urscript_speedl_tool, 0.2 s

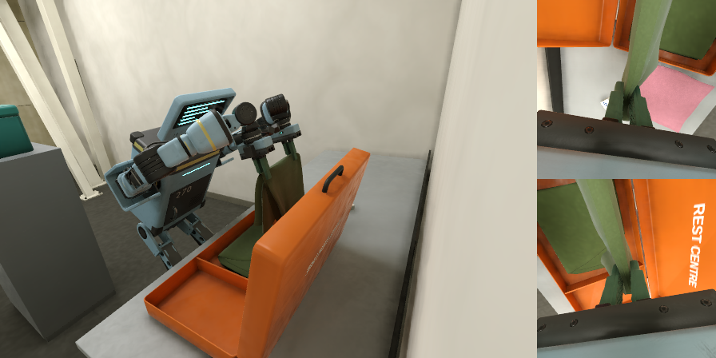R -33 325 806, 25 95 -16, 81 -30 -50, 12. L 72 327 984, 25 96 -15, -81 29 50, 10. Base. Camera 678, -3 39 92, 100 7 0

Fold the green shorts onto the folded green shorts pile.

speedl(in_tool([0.000, 0.000, 0.000, 0.00, 0.00, 0.00]), a=5) # right
rq_move(239) # right
speedl(in_tool([0.000, 0.000, 0.000, 0.00, 0.00, 0.00]), a=5) # left
rq_move(241) # left
set_base([0.000, -0.109, 0.00])
